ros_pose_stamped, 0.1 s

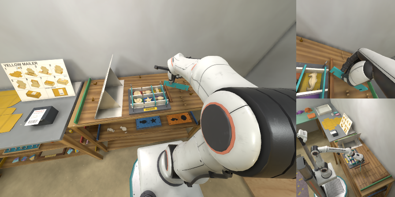R 576 -131 147, 9 -5 -99, 87 -49 10, 0, tips 21 56 176, 34 77 178, 8 77 177, -14 60 80, -31 59 72. Base. Camera 17 143 652, 64 -10 -76, -16 -99 0
pose: {position: {x: 0.5762, y: -0.1312, z: 0.1475}, orientation: {x: 0.863, y: 0.502, z: 0.026, w: 0.045}}
gripper: {position: 0.0000}
thumb: {thumb_x: 0.0213, thumb_y: 0.0558, thumb_z: 0.1761}
index: {index_x: 0.0336, index_y: 0.0766, index_z: 0.1778}
middle: {middle_x: 0.0081, middle_y: 0.0769, middle_z: 0.1773}
ring: {ring_x: -0.0145, ring_y: 0.0603, ring_z: 0.0796}
little: {little_x: -0.0311, little_y: 0.0593, little_z: 0.0722}
base: {forward: 0.0000, left: 0.0000, turn_left: 0.000}

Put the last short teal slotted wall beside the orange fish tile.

pose: {position: {x: 0.5769, y: -0.1019, z: 0.1472}, orientation: {x: 0.894, y: 0.445, z: 0.022, w: 0.045}}
thumb: {thumb_x: 0.0257, thumb_y: 0.0901, thumb_z: 0.1607}
index: {index_x: 0.0297, index_y: 0.0597, index_z: 0.1708}
middle: {middle_x: 0.0081, middle_y: 0.0625, middle_z: 0.1692}
ring: {ring_x: -0.0148, ring_y: 0.0608, ring_z: 0.0793}
little: {little_x: -0.0305, little_y: 0.0592, little_z: 0.0721}
base: {forward: 0.0000, left: -0.0001, turn_left: 0.000}
